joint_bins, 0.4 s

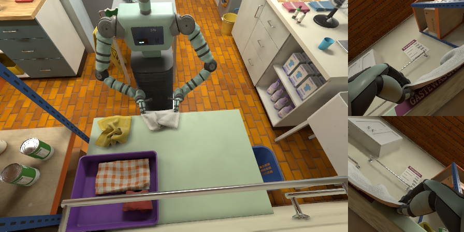R joints 30 29 -72 89 -69 -87 151, 478 -63 844, 96 20 -20, 20 0 98, 0, tips 13 31 106, 19 44 106, 2 41 105. L joints 33 42 -78 93 -62 -93 161, 480 142 842, 96 -21 -21, -21 0 -98, 0, tips 14 -34 104, 18 -44 105, 4 -43 103. Torso joints 241. Base. Camera 1023 79 1716, -50 5 -86, 8 100 1

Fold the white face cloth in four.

128 133 130 144 137 135 113 0 128 128 128 128 128 128 128 128 128 128 134 129 144 136 134 116 2 128 128 128 128 128 128 128 128 128 128 128 128 128
